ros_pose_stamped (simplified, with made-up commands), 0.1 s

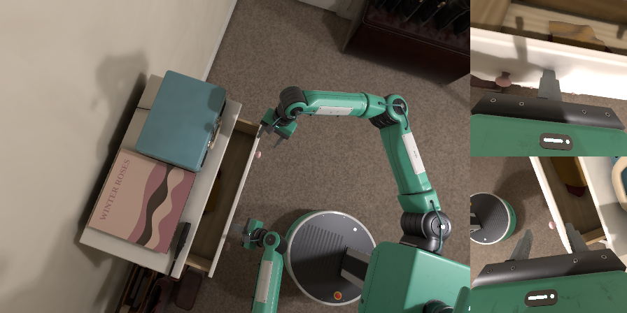R 658 -366 1099, 13 43 -89, 98 -21 3, 60. L 672 -20 919, 76 1 -65, 0 -100 -1, 0. Camera 701 -104 2081, 5 -16 -99, -94 -33 1
right_pose: {position: {x: 0.6583, y: -0.3659, z: 1.0985}, orientation: {x: -0.756, y: -0.613, z: -0.190, w: 0.132}}
right_gripper: {position: 0.0600}
left_pose: {position: {x: 0.6716, y: -0.0201, z: 0.9188}, orientation: {x: -0.908, y: 0.002, z: -0.420, w: 0.006}}
left_gripper: {position: 0.0000}

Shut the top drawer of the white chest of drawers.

right_pose: {position: {x: 0.6586, y: -0.3658, z: 1.0984}, orientation: {x: -0.756, y: -0.612, z: -0.190, w: 0.133}}
left_pose: {position: {x: 0.7262, y: -0.0189, z: 0.9195}, orientation: {x: -0.906, y: 0.000, z: -0.423, w: 0.005}}
